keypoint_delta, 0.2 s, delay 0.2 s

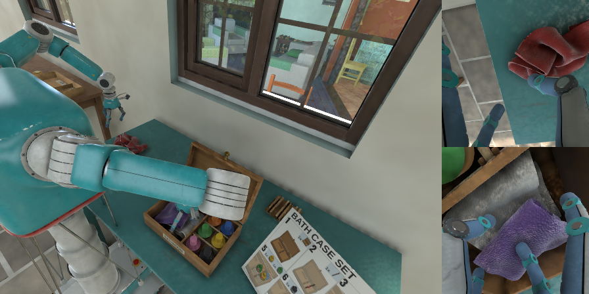R -77 748 516, -22 97 11, -88 -24 40, 37, tips 0 -40 123, 73 0 123, 0 10 123, -73 0 123. L -518 657 1030, -1 100 0, 100 1 -2, 45, tips 0 29 123, 95 0 110, 0 -29 123, -96 0 108. Base. Camera 811, 6 61 79, 100 -10 0

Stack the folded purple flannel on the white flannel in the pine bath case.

R500509500496499501504501498t500500500i500500500m500500500r500500500 L500500500495500500504500500t500500500i502500498m500500500r501500500 B500500500
